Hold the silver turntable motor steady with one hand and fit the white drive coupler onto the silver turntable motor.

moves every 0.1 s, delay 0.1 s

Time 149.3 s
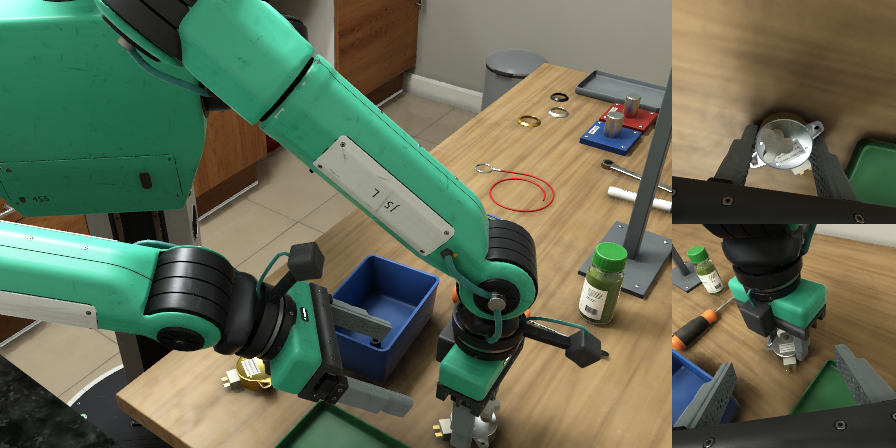C535 R516634376585552512514500401092e379584375 L538660379500600500445500417048e468546397

L514494510
L522497515e524497500
L527498517
L526498517
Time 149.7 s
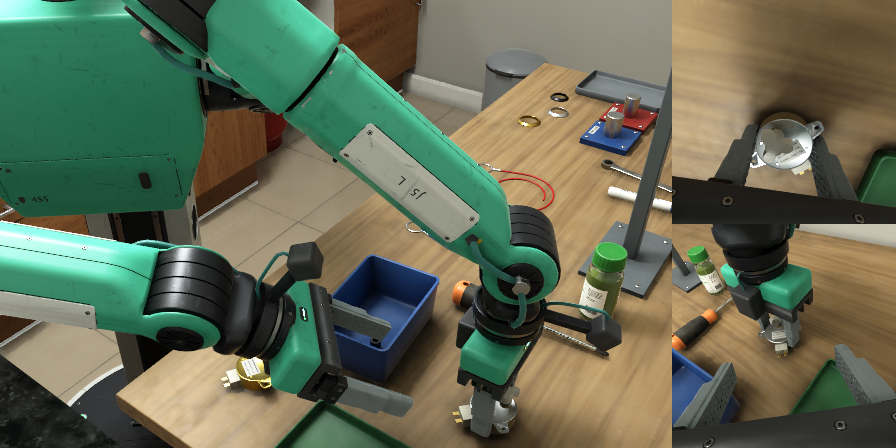C535 R516634376585552512514500401092e379584375 L545658383500600500445500417048e473544397

L523499516
L520499514
L512501509
L504503504
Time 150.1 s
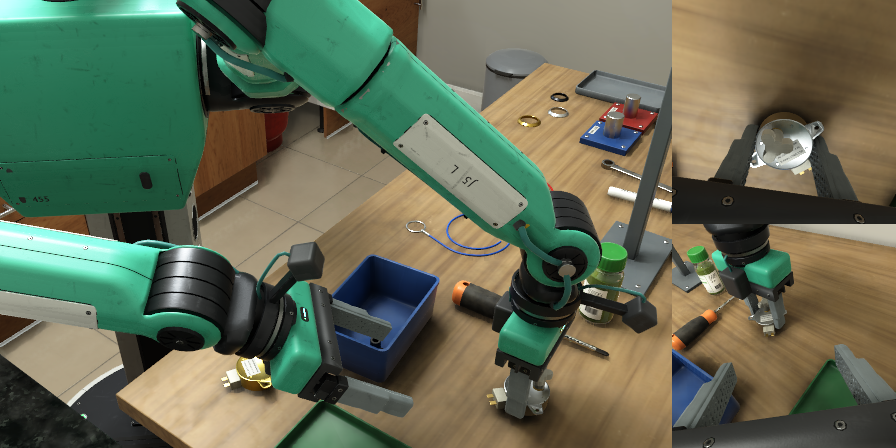C535 R516634376585552512514500401092e378584375 L555658389500600500445500417048e483543398

L500502501
hold
hold
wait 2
L499499501500500500518
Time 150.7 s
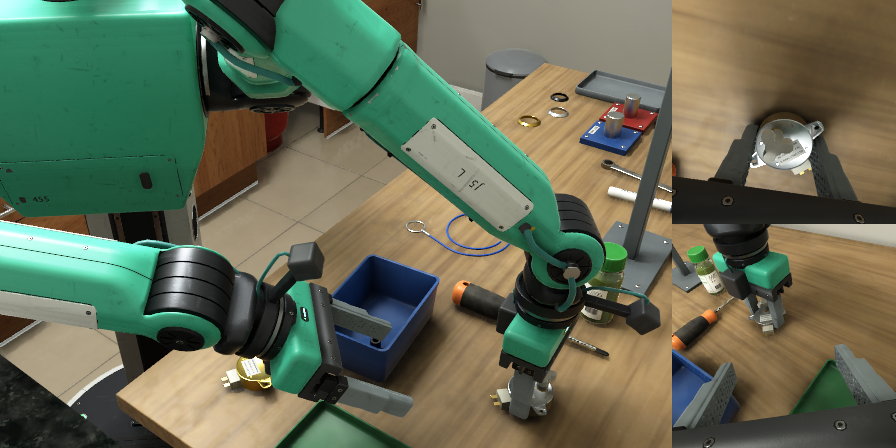C535 R516634376585552512514500401092e378584375 L555660389500600500445500417048e484544398

hold
hold
hold
L499497501
L499492501
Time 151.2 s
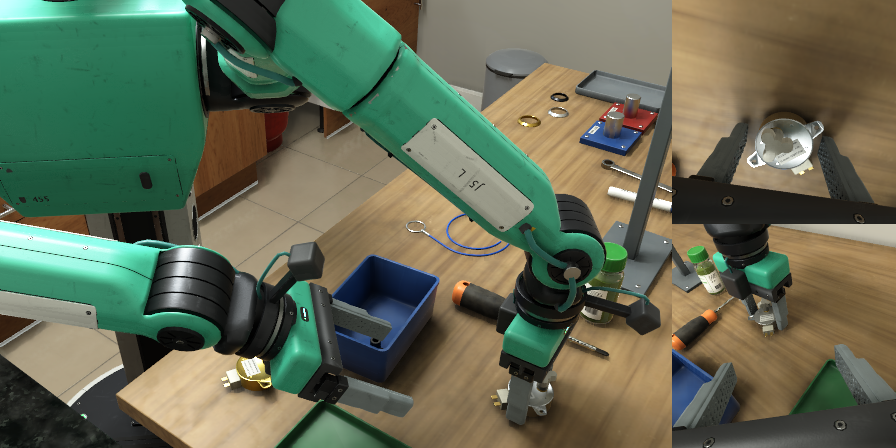C535 R516634376585552512514500401092e378584375 L555660389500600500445500417066e484544398

L499484501499500500507
L498465501
L498445501500500500507
L498434501
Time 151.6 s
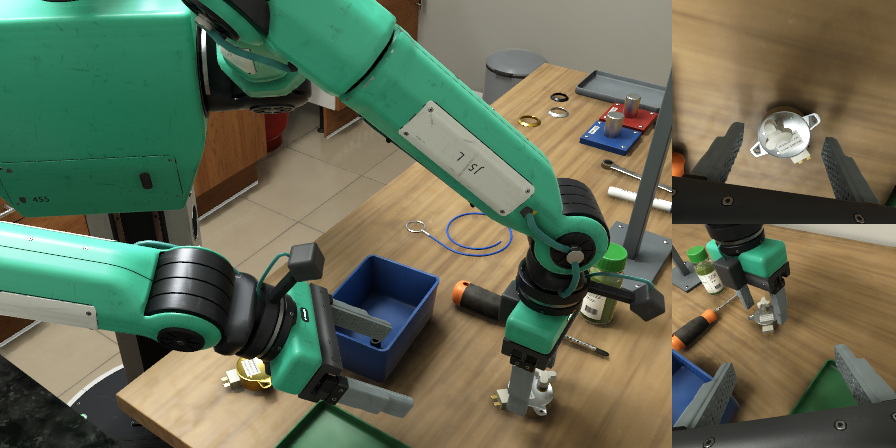C535 R516634376585552512514500401092e378585375 L555653389500600499445500417073e482541400

L498438501
L499461501
L500485501
hold
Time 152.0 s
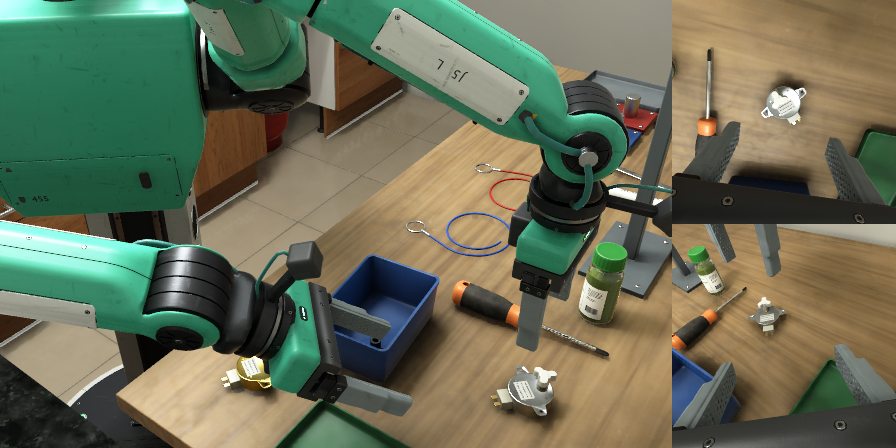C535 R516634376585552512514500401092e378585375 L555629390501600499445500417080e473532406

hold
hold
hold
hold
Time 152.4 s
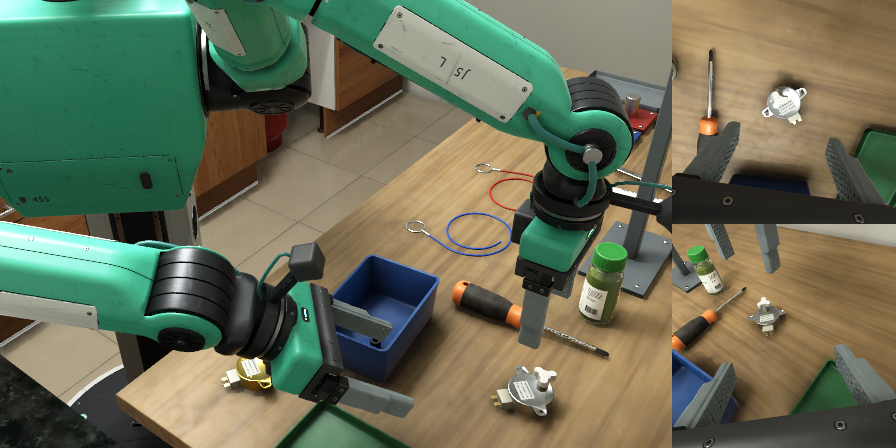C535 R516634376585552512514500401092e378585375 L555629390500600500445500417080e473532406

hold
hold
hold
hold
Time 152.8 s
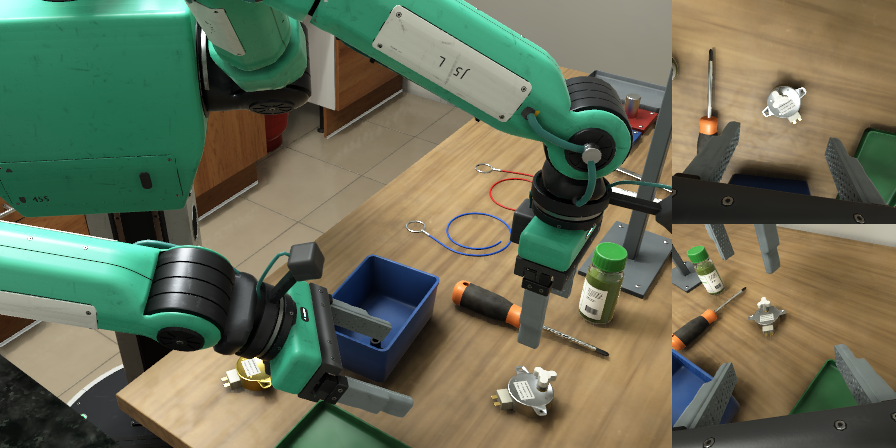C535 R516634376585552512514500401092e378585375 L555629390500600500445500417080e473532406

hold
hold
hold
hold
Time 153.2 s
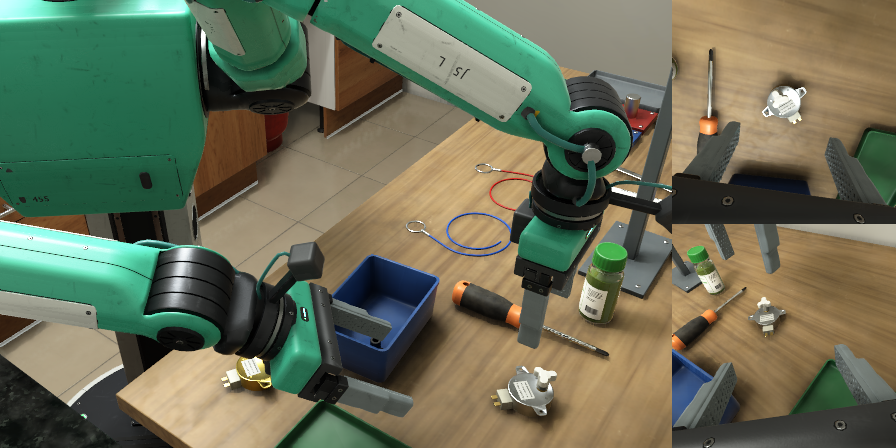C535 R516634376585552512514500401092e378585375 L555629390500600500445500417080e473532406

done
